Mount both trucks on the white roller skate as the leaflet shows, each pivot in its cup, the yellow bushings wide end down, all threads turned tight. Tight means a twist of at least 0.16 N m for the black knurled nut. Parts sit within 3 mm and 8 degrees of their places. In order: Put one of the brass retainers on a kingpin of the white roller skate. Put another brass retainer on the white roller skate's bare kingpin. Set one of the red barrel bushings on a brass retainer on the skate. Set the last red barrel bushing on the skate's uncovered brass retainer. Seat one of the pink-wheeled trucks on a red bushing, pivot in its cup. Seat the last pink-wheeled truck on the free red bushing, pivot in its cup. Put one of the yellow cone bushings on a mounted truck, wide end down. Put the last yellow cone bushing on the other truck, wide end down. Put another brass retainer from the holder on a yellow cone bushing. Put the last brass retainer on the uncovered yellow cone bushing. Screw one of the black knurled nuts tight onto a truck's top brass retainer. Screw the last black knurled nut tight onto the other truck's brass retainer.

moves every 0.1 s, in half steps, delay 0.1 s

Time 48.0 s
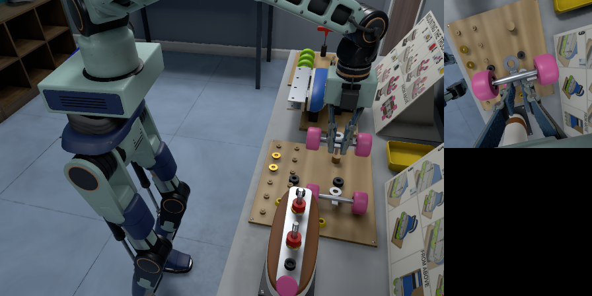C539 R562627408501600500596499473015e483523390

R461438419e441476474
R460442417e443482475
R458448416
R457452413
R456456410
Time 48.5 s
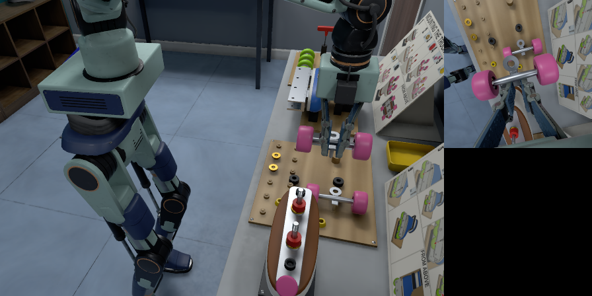C539 R550609383501600500596500473015e464515382

R454460410
R454464407
R454468407
R454474407
R452480406
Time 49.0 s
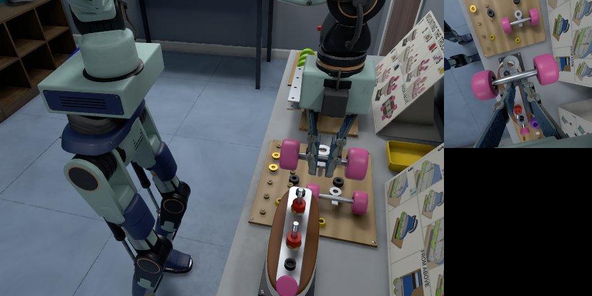C539 R538600360500600501596500473015e454514379

R453486404
R454494407
R457506418
R466516433
R477526451
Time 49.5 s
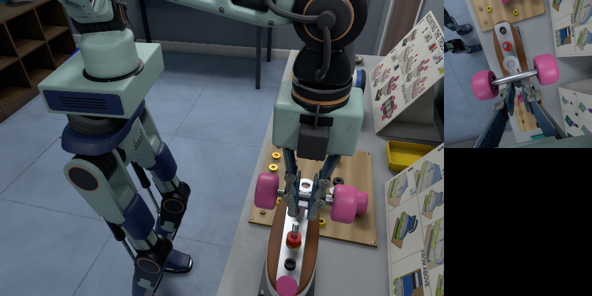C539 R526598335500600501596500473015e448519374

R487532472
R495526491
R498518499
R500510500
R500504500
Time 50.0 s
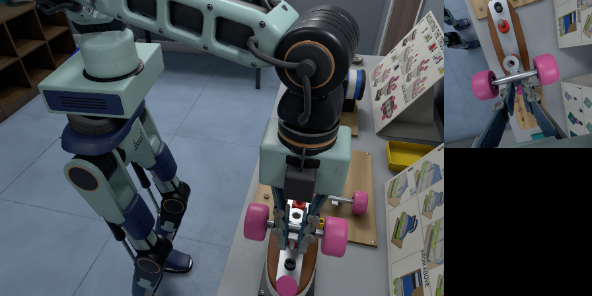C539 R522605328500600500596500473015e447524372

hold
hold
hold
R502502501
R502506501
R502510501
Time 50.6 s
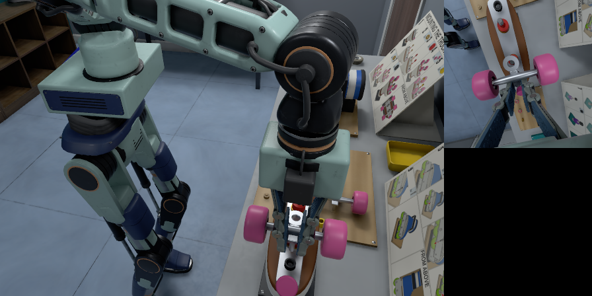C539 R522606328500600500596500473015e447524371

R502512501
R502520501
R500528500
R500530500
R500526500
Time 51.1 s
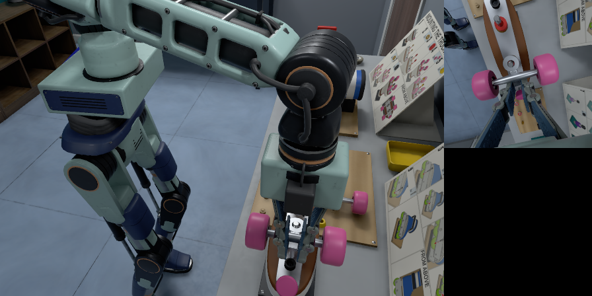C539 R523612328500600500596500473015e447527370

R500518500
R500510500
hold
R502502501
hold
